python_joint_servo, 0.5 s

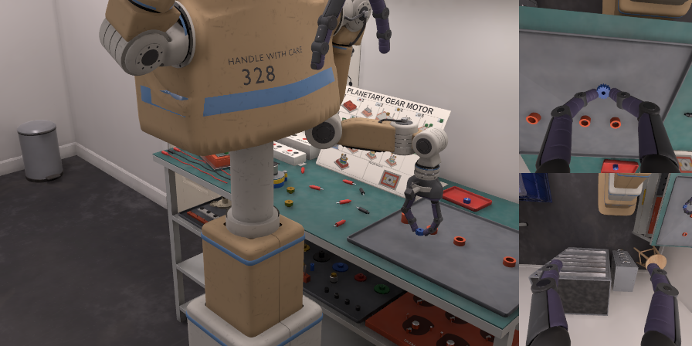R joints 154 -8 -141 68 -74 79 55, 385 -141 638, 0 0 -100, 0 100 0, 126, tips 0 -74 146, 0 74 147. L joints -9 -11 41 106 -36 -93 -1, 212 388 81, 0 0 -100, -99 -11 0, 14, tips 0 13 146, 0 -18 147. Torso joints 711. Base. Camera 902 -791 809, -68 62 -40, 67 74 -1
right.servo_j([2.681, -0.139, -2.462, 1.180, -1.291, 1.377, 0.956])
right.gripper.move(0.126)
right.move_thumb(0.000, -0.074, 0.146)
right.move_index(0.000, 0.074, 0.147)
left.servo_j([-0.164, -0.184, 0.723, 1.851, -0.625, -1.616, -0.012])
left.gripper.move(0.014)
left.move_thumb(0.000, 0.013, 0.146)
left.move_index(0.000, -0.018, 0.147)
torso.move(0.711)
base.move(0.000, 0.000, 0.000)

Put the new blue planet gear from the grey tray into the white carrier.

right.servo_j([2.683, -0.140, -2.464, 1.180, -1.291, 1.380, 0.955])
left.servo_j([0.089, -0.068, 1.131, 1.802, -0.504, -1.803, -0.049])
left.gripper.move(0.000)
left.move_thumb(0.000, 0.004, 0.143)
left.move_index(0.000, -0.005, 0.143)
